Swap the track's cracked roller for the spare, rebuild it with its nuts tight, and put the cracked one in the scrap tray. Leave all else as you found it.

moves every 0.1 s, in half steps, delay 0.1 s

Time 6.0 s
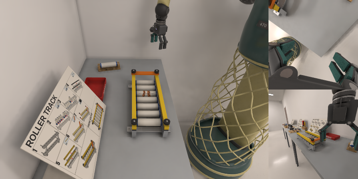C539 R545623525500600500462500593112e567448541

hold
B500500503
B500500511
R501500498 B500500521
R499500496 B500500531
B500500541
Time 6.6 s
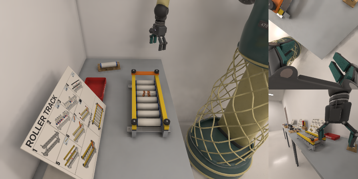C539 R543623520500600500459500591112e565448536

R501498496 B500500551
R501498496 B500500559
B500500565
B500500571
B500500575
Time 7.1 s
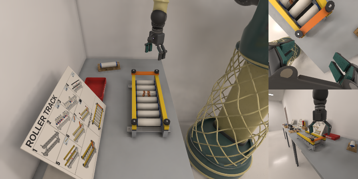C539 R535623483500600500440500580112e553448508

B500500578
B500500579
R501498498 B500500580
B500500578
B500500575
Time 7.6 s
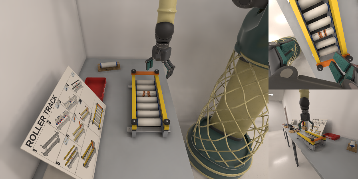C539 R538623434500600501419500559112e548448464

R502500501 B500500570
B500500564
B500500557
R501498502 B500500549
B500500540
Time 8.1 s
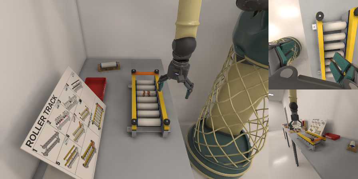C539 R551623395500600501407500537112e553448425

B500500530
R499500502 B500500520
B500500510
R499500504 B503500502
B509500499
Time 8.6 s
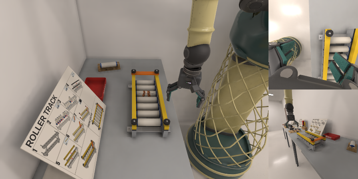C539 R557623384500600501404500529112e558448411

B517500499
B525500499
B532500499
B538500500
B544500500
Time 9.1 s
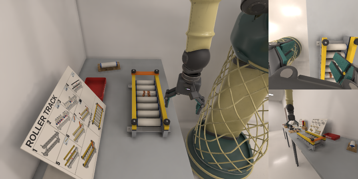C539 R553623372500600500404500529112e555448401

B551500499
B556500499
B560500500
B563500500
B566500500
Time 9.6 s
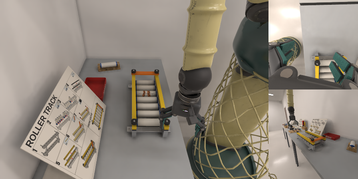C539 R544623344500600501404500529112e547448374

B567500500
B568500500
B568500500
B567500500
B565500500
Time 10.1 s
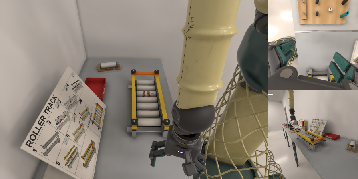C539 R534623312500600501404500529112e536448339

B562500500
R502498501 B558500500
B553500500
B547500500
B542500500
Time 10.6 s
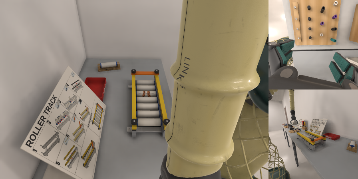C539 R524623278500600501404500529112e526448308

B535500500
B528500500
B521500500
B513500500
hold
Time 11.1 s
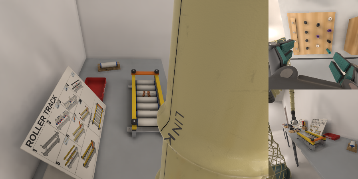C539 R519623263500600501404500530112e521448291

B501500497
B500500491
B499500484
B499500477
R499500502 B500500470
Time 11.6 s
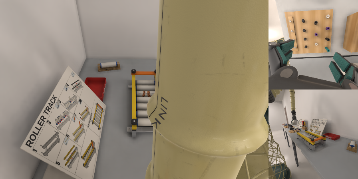C539 R516623267500600501406500533112e519448293

R499498504 B500500465
B500500459
B500500453
B500500447
B500500442
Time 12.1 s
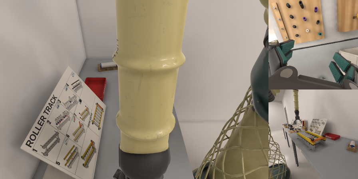C539 R506623291500600501412500547112e513448314

R501500502 B500500438
B500500434
B500500430
B500500426
B500500422
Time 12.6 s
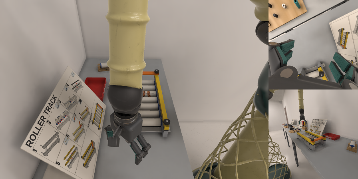C539 R497623331500600501426500567112e510448351

B500500420
R502498501 B500500419
B500500417
B500500415
B500500415
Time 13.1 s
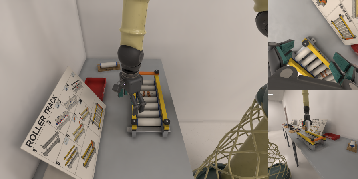C539 R501623382500600500450500587112e519448396

B500500416
B500500416
B500500417
B500500419
B500500421
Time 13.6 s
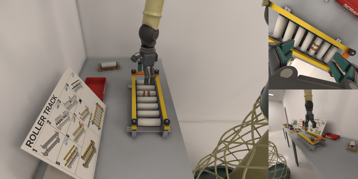C539 R518623426501600500477500597112e543448439

B500500423
B500500427
B500500431
B500500434
B500500439
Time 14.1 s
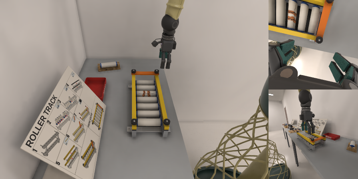C539 R547623464500600500505500600112e574448469

B500500444
R499500498 B500500449
B500500455
B500500461
R499498498 B500500467
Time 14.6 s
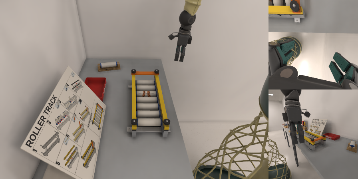C539 R576623486500600500527500596112e601448484

B500500472
B500500479
R498500499 B500500486
R496500499 B500500493
hold
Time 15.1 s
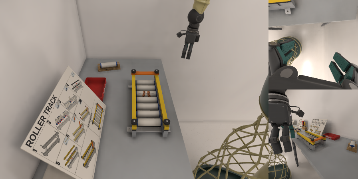C539 R588623492500600500535500594112e614448489

R499498498
hold
hold
hold
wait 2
R501498498e518502501
